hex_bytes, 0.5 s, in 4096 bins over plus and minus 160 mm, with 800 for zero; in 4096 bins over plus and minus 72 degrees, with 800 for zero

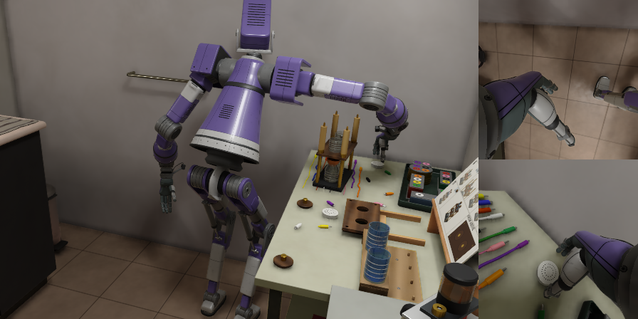R 682 696 1895, 0 100 0, 1 0 100, 83, tips 15 -2 125, 24 95 126, 7 95 126, -10 40 66. L -287 1027 1947, 29 59 -75, 32 -80 -51, 96, tips 15 12 123, 21 -106 124, 4 -106 125, -13 -107 122. Base. Camera 1512, 2 37 93, 100 -5 0

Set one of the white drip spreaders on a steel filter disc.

80380299F8008008004268028378018007BA80080078F7FE800800800800800800800800800000800800800800800800800800800800800800800800800
